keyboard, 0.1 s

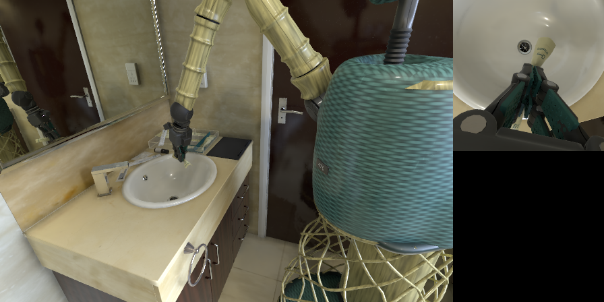R -226 488 947, -20 95 26, 74 -3 67, 1. Base. Camera 634, -2 45 89, 100 4 0

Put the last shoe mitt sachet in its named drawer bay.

> d8 r1 w26 i1 e4 x1
